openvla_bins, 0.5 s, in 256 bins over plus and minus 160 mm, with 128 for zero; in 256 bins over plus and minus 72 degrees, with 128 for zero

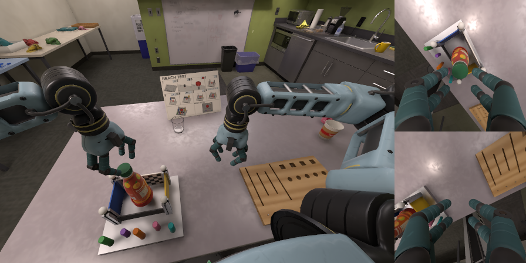R 98 80 463, 0 71 70, 94 24 -24, 30, tips 19 -23 131, 19 23 131, -19 23 131, -19 -23 131. L -222 85 402, 0 71 71, 34 -66 66, 40, tips 18 28 131, 19 -28 131, -19 -28 131, -19 29 131. Base. Camera 1425, 0 -71 -71

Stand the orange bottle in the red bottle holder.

128 128 128 128 128 128 70 128 128 128 128 128 128 128 128 128 128 128 128 128 114 115 128 128 128 91 128 128 128 128 128 128 128 128 128 128 128 128 128 128 128
